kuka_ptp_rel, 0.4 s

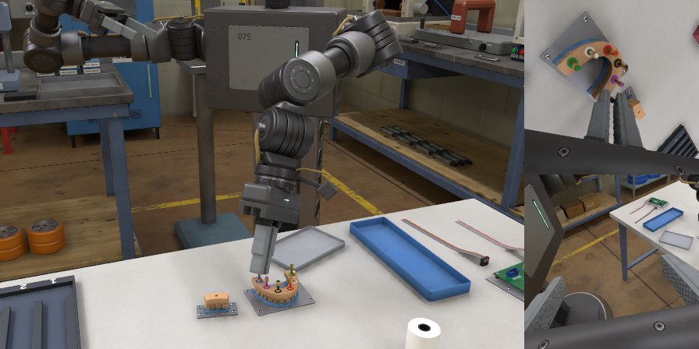R joints 75 63 -26 122 -66 51 -97, 378 -227 340, -8 90 -42, 99 13 10, 110. L joints 101 7 -124 48 -49 11 -145, 793 177 52, 47 -5 -88, 85 -25 46, 6. Torso joints 607. Camera 1465 377 480, -89 -26 -37, -28 96 0

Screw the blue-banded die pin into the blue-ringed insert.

L: PTP_REL {A1 2.77, A2 -1.30, A3 -9.53, A4 3.15, A5 7.22, A6 4.18, A7 -23.08}
L: GRIP(12.3)
